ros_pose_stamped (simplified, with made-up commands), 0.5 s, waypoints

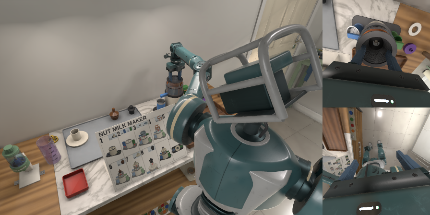R 333 -115 1419, 0 0 -100, 0 -100 0, 110. L 477 601 1100, 0 -1 -100, 95 -32 0, 57. Base. Camera -415 -67 1734, 59 52 -62, 66 -75 0
right_pose: {position: {x: 0.3326, y: -0.1154, z: 1.4190}, orientation: {x: -1.000, y: 0.000, z: 0.000, w: 0.000}}
right_gripper: {position: 0.1100}
left_pose: {position: {x: 0.4775, y: 0.6008, z: 1.1002}, orientation: {x: 0.811, y: 0.585, z: -0.002, w: 0.002}}
left_gripper: {position: 0.0572}
base: {forward: 0.0000, left: 0.0000, turn_left: 0.000}

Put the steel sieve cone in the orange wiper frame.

right_pose: {position: {x: 0.3326, y: -0.1155, z: 1.4190}, orientation: {x: -1.000, y: 0.000, z: 0.000, w: 0.000}}
left_pose: {position: {x: 0.4776, y: 0.5999, z: 1.0887}, orientation: {x: 0.811, y: 0.585, z: -0.002, w: 0.002}}
left_gripper: {position: 0.0602}
base: {forward: 0.0001, left: -0.0001, turn_left: 0.000}
